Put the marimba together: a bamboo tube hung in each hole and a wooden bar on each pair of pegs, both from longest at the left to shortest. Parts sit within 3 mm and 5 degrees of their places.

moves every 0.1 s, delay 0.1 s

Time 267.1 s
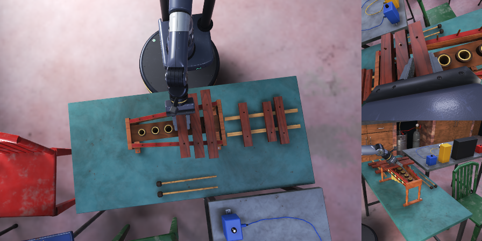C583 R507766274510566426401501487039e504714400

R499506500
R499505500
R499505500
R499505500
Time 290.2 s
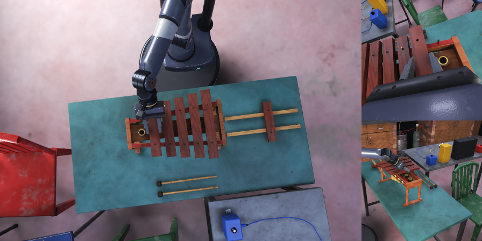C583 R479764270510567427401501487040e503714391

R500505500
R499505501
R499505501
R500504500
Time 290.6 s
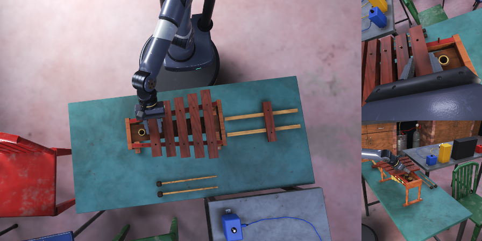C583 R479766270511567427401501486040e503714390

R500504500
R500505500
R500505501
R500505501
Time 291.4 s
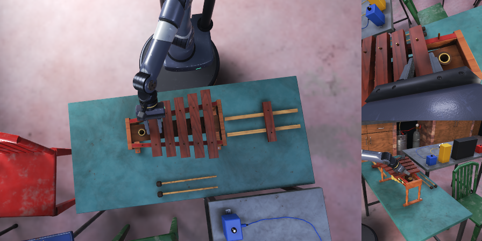C583 R479771270511567427401501486040e503714389

R500501501
hold
hold
R500499500500500500500
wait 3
R500500500500500500514
R499500500500500500507
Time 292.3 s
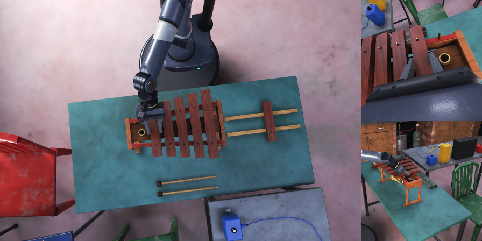C583 R479771270511567427401500486040e503714389

hold
hold
R500497501
R500490501
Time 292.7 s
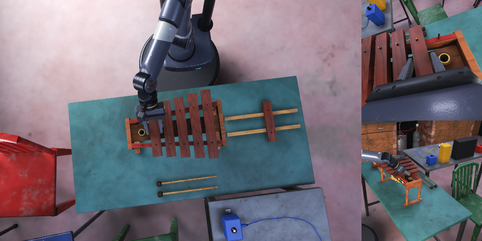C583 R478771270511567427401500486047e503714389

R502482501
R506476501
R515475502500500500503
R530477504
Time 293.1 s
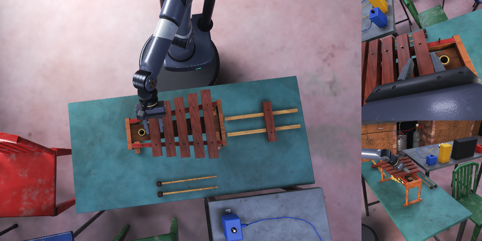C583 R480764270510567427401500486047e503714391

R542481506
R550487507
R552493508
R553497508499500499500
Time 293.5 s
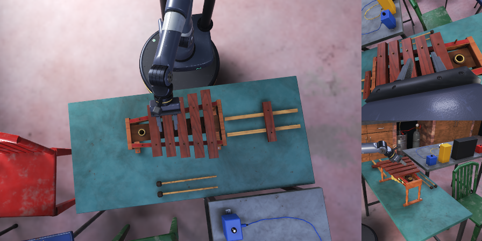C583 R497756272510567427401500486050e505714398

R553500508
R554501508
R554502508
R553504508499500500500
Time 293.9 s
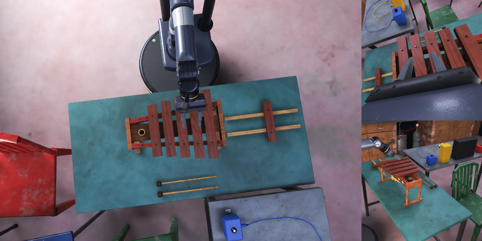C583 R520755276510566426401501487050e503714403

R552508508
R551512507
R551516507
R550520507
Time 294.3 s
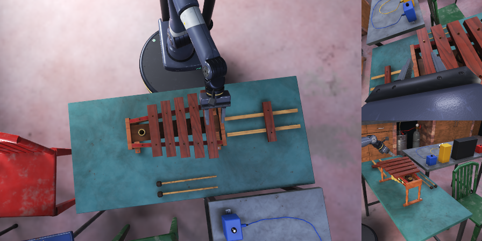C583 R546760280510566425401500487050e501714397

R546524507
R545528507499499499500
R545530507
R542532507
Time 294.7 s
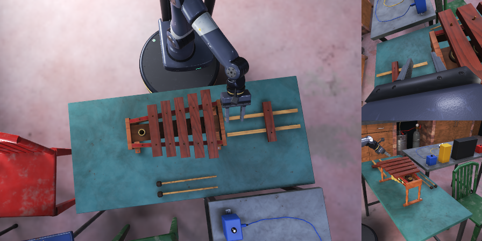C583 R567771284510565425401501487050e508714389

R541533506
R542533506
R541532506
R542533507
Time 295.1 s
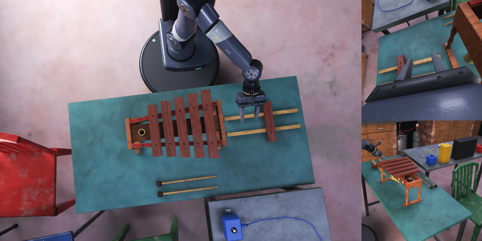C583 R583783286510565425401501487050e517715382

R542533507499500499500
R541532507
R539531506
R536528505
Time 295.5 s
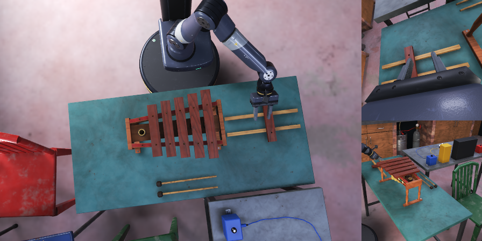C583 R601798289510565424401501487050e533720374

R529523505
R517514503
R510507502
R504503501
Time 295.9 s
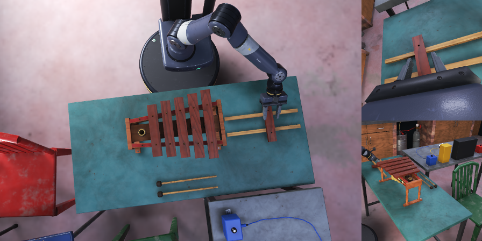C583 R614808291511565425401501487050e544726370

hold
R500499500
hold
hold
R500505494
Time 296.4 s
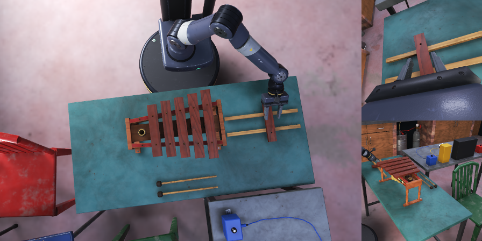C583 R616809291511565425401501487050e546727370

R500511488
R500515488
R500517491
R500515496
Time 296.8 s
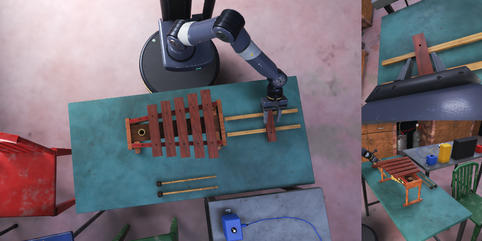C583 R616814287511565425401501487050e548729367

R499512499
R498507501
hold
hold
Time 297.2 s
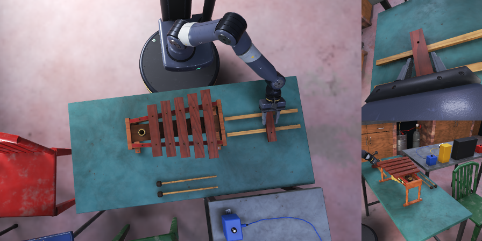C583 R616819286511565425401501487050e550731365

R500498500500500500460
R500498500500500500460
R499499500500500500460
R499500500500500500460
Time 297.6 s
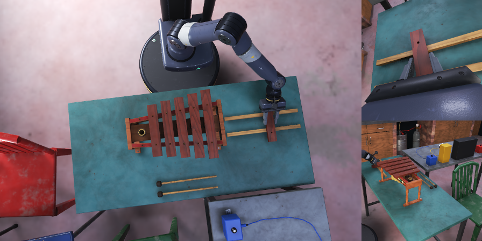C583 R616819286511565425401501487040e551732365

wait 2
R499492500
R498482500
R494472500
R488467499
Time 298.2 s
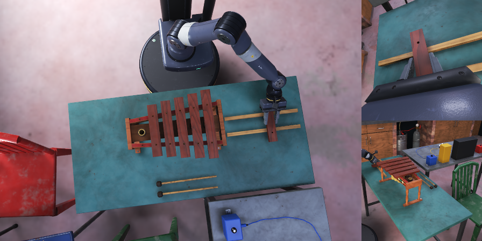C583 R616815286511565425401501487039e549730366

R477462498
R467462497
R460463496499500500500
R457465495
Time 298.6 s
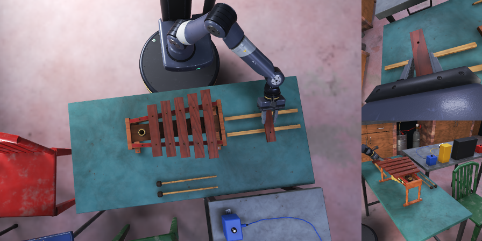C583 R607800285511565425401501487039e538723370

R455467495
R455469495
R455469495
R454468495
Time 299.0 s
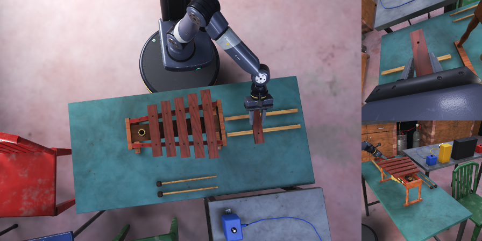C583 R588786283511564424401501486039e522717378

R454469496
R454469495
R456470495
R455471495
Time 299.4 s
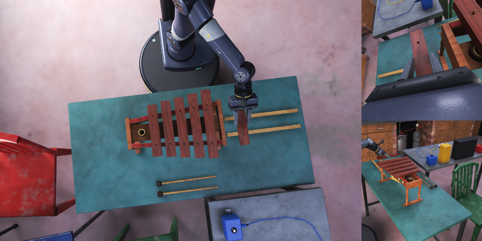C583 R566771280511564424401501486039e507714389

R453472495
R452475495
R449478495
R449482494
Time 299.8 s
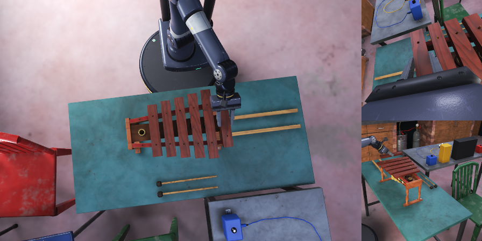C583 R546760278511564424401501486039e502714398

R449486494
R447489494501501501500
R446492495
R446495494
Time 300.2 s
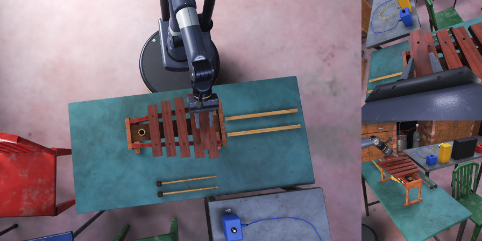C583 R526755275511564424401501487039e502714402

R446498494
R446500494500500500500
R446500494
R446500494
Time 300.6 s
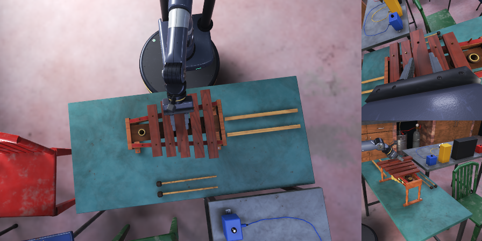C583 R500754272511565424401501486039e505714399

R446501494
R447503494
R449506495
R455509495
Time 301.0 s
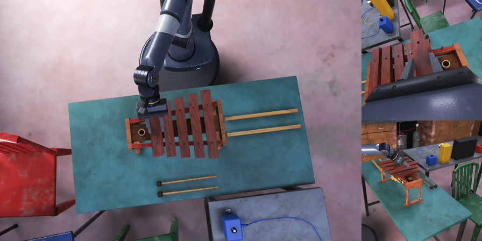C583 R476754269511565424401501486039e503714390

R468513497
R482516499
R493513500
R498508500
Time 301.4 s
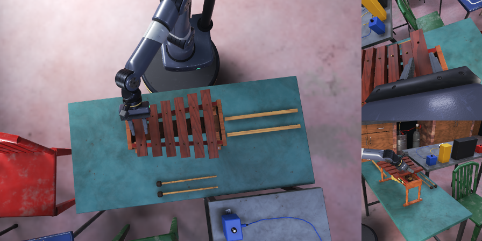C583 R465760268511565424401501487039e500714385

R500504500
R501502500
hold
hold
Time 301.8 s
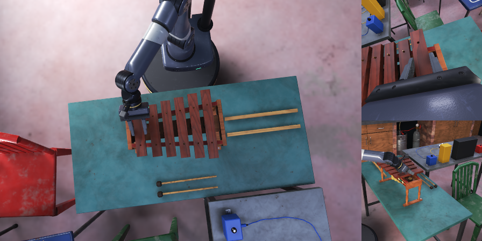C583 R464762267510565424401500487039e499714385

hold
R500500501
R500503501
R500504501
R500505501
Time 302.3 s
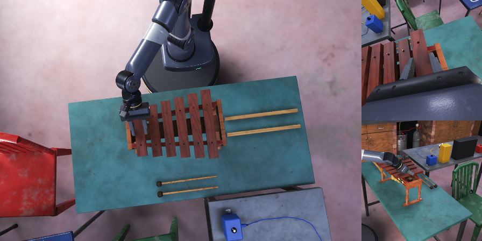C583 R464763268510565424401501487039e499714385

R500505501
R500505500
R500505500
R500505500
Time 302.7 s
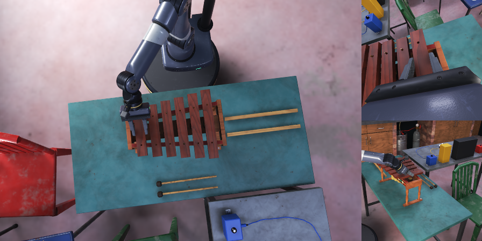C583 R464766268510565424401500487039e499714384

R500504501
R500504501
R500504500
R500505500
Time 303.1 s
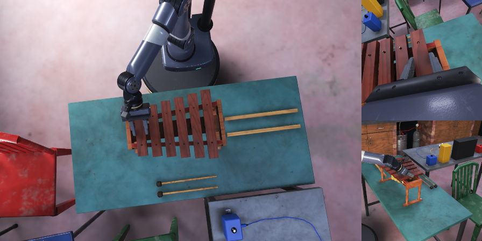C583 R464768268510565424401500487039e499714384

R500505501
R499505501
R499504500
hold
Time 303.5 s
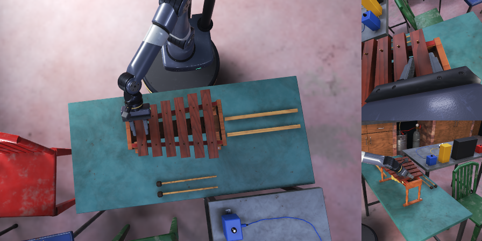C583 R464770268510564424401500487039e499714384

hold
R500500500500500500500
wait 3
R500500500500500500514
R500500500500500500508
hold
hold
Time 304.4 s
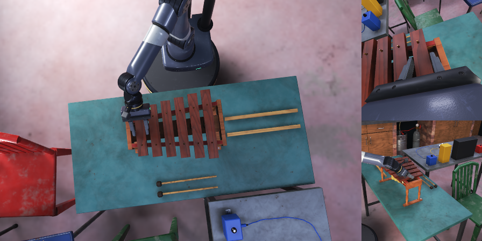C583 R464770268510564424401500487047e499714384

R500497501
R500491501
R500483501
R499475502
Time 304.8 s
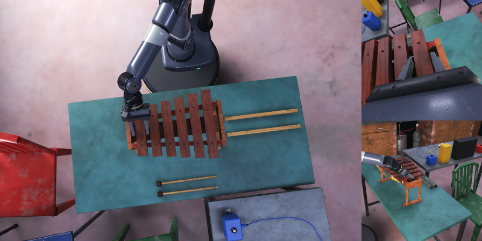C583 R464769268510564424401501487047e499714384

R499469507
R498466517
R497467525500500500503
R495468531
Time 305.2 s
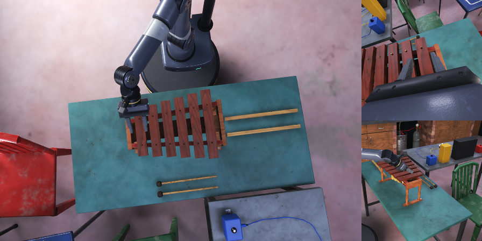C583 R464754273510564424401500487047e502714390

R496472530
R497480522
R498488514
R499495506
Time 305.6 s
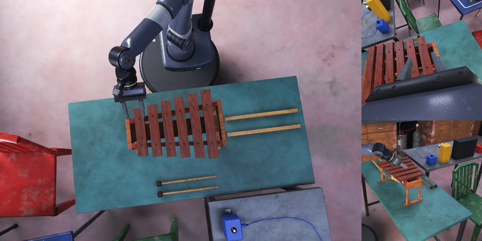C583 R462744283510564424401500487050e506714395

hold
R500500500
hold
hold
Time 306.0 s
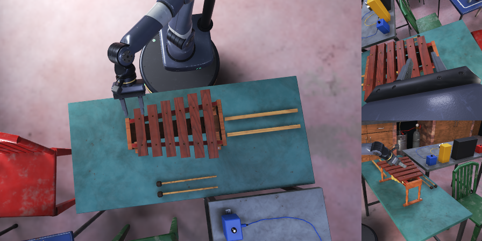C583 R462743285510564424401500487050e507714396

hold
hold
hold
hold
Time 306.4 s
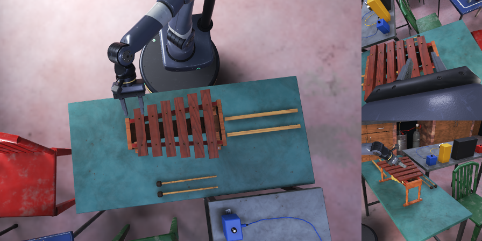C583 R462743285510564424401500487050e507714396

hold
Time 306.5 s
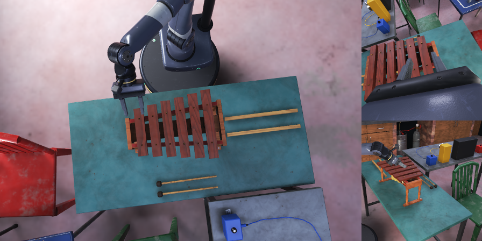C583 R462743285510564424401500487050e507714396

R500500500
done
